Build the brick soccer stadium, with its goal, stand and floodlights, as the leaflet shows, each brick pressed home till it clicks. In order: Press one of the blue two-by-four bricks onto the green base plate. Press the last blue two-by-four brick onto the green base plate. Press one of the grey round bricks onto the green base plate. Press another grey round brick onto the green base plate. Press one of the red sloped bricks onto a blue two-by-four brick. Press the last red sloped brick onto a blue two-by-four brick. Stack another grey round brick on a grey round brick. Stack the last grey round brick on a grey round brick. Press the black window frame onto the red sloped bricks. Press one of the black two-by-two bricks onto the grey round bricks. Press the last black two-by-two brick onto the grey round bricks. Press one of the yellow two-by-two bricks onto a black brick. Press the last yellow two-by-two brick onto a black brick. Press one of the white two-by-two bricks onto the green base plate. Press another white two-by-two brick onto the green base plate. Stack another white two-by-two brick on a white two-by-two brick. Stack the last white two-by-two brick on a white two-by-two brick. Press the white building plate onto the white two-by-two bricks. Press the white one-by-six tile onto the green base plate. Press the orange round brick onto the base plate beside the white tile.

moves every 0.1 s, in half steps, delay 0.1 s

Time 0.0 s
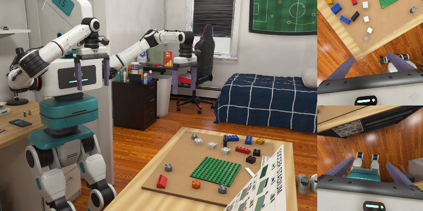C516 R428574576500600500430500429128e387540523 L533587620500600500430500429128e491526683

hold
B501500504
B505500513
B510500526
L502502501 B515501538
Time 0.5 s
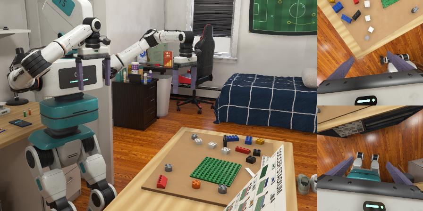C516 R430573577500600500431500427128e389540523 L534587624500600500432500427128e491526684

L501502503 B519501550
B522501559
R501500503 L501500503 B524501567
B526502572
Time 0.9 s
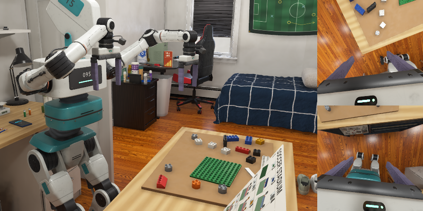C516 R445574580500600500444500417128e411540521 L540587643500600500444500417128e488526696

B528502575
R502500501 B528502575
B527502574
B526502570
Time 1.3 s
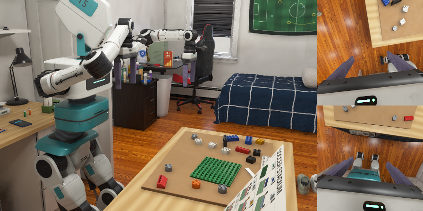C516 R465574590500600500464500407128e444540524 L543587672500600500464500407128e481526712

B524501564
B520501555
B516501545
B512501534
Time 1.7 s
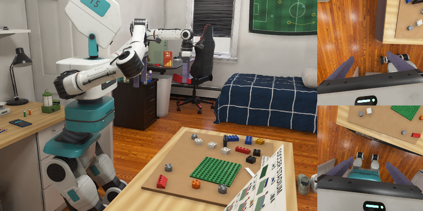C516 R479574601500600500482500402128e473540533 L540587696500600500482500402128e472526724

R498500499 L501500498 B508500521
R499500497 B504500509
L499498496
B500500501
